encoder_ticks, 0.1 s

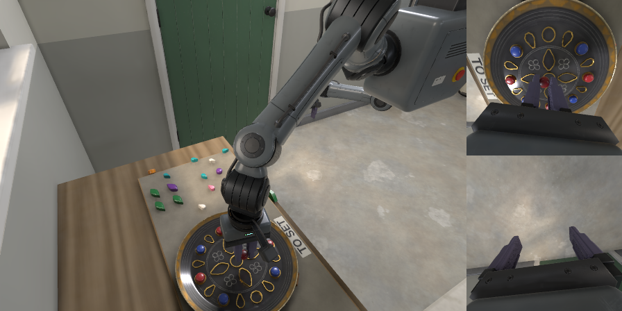R joints 21 -7 -17 65 1 -87 18, 528 -81 577, 0 0 -100, 0 100 0, 94. L joints 41 138 -121 85 -22 39 38, -188 747 849, 1 0 -100, 23 97 0, 20. Torso joints 293. Base. Camera -474 922 1410, 68 -36 -64, -47 -88 -1
2286,1968,1850,2793,2059,1053,2250,94,2514,3620,667,3012,1799,2497,2484,20,293,0,0,2048

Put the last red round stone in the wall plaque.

2287,1969,1849,2792,2059,1053,2251,94,2573,3609,597,2924,1793,2535,2503,17,292,0,0,2048
